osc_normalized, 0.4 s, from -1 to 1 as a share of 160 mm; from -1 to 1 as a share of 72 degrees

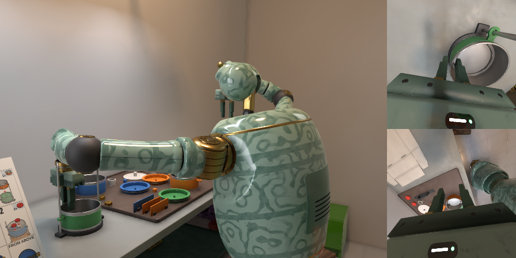R 464 -354 307, -1 0 -100, -100 -1 1, 36. L 537 421 59, 0 1 -100, -99 -16 0, 18. Base. Camera -441 933 462, 65 -75 -14, -75 -66 1

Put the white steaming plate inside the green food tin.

[0.000, 0.000, 0.000, 0.000, 0.000, 0.000, 0.35, 0.002, 0.000, 0.089, 0.000, 0.000, 0.000, 0.67, 0.000, 0.000, 0.000]
